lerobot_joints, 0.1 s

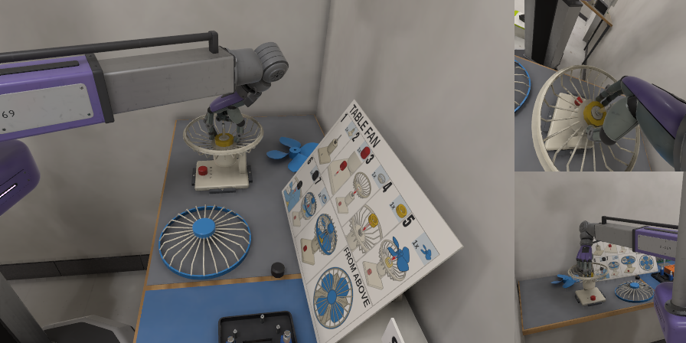R joints -44 88 220 29 -112 -127, 438 484 132, 0 0 -100, -100 6 0, 50, tips 15 15 122, 24 80 123, 6 80 123, -8 32 79, -18 32 70. Torso joints 709. Camera 717 -220 596, -21 77 -61, 96 27 1
{"j1.pos": -44.5, "j2.pos": 87.9, "j3.pos": 220.5, "j4.pos": 28.8, "j5.pos": -112.0, "j6.pos": -127.2, "grip.pos": 54, "thumb_x.pos": 15.1, "thumb_y.pos": 15.0, "thumb_z.pos": 121.9, "index_x.pos": 24.1, "index_y.pos": 79.8, "index_z.pos": 123.0, "middle_x.pos": 6.0, "middle_y.pos": 80.1, "middle_z.pos": 123.4, "ring_x.pos": -8.3, "ring_y.pos": 31.7, "ring_z.pos": 78.6, "little_x.pos": -18.1, "little_y.pos": 32.4, "little_z.pos": 70.4, "t1.pos": 709.3}

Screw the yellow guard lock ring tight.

{"j1.pos": -44.5, "j2.pos": 87.9, "j3.pos": 220.4, "j4.pos": 28.8, "j5.pos": -112.0, "j6.pos": -127.2, "grip.pos": 48, "thumb_x.pos": 15.1, "thumb_y.pos": 18.0, "thumb_z.pos": 121.9, "index_x.pos": 24.1, "index_y.pos": 76.8, "index_z.pos": 123.0, "middle_x.pos": 6.0, "middle_y.pos": 75.1, "middle_z.pos": 122.4, "ring_x.pos": -8.4, "ring_y.pos": 31.3, "ring_z.pos": 77.7, "little_x.pos": -17.7, "little_y.pos": 32.3, "little_z.pos": 70.5, "t1.pos": 709.3}
